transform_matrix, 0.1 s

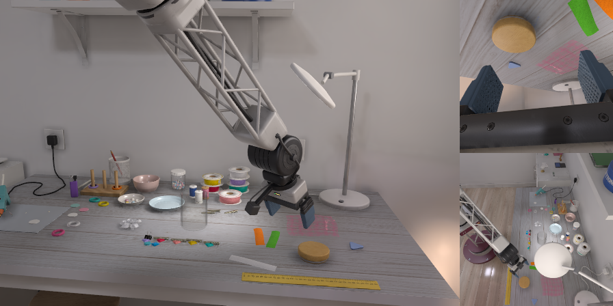R 942 86 122, 41 5 -91, -11 99 0, 93. Camera 254 -513 507, 61 75 -25, 78 -63 2
matrix: -0.905 -0.115 0.409 0.942 -0.105 0.993 0.047 0.086 -0.412 0.000 -0.911 0.122; gripper: 0.093

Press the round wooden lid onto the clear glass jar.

matrix: -0.909 -0.067 0.411 0.946 -0.061 0.998 0.028 0.056 -0.412 0.000 -0.911 0.093
